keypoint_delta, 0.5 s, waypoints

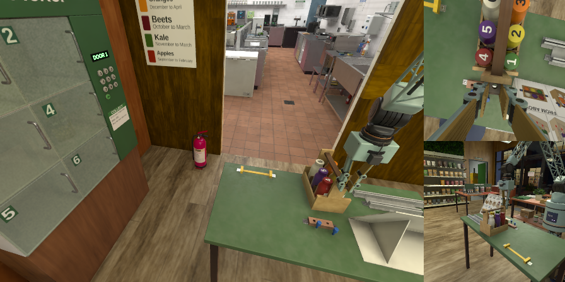R 559 605 538, 0 100 0, 99 0 -16, 23. Base. Camera 814, 0 57 82, 100 0 0

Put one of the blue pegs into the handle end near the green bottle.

R500497500487500502513500498 B500500500
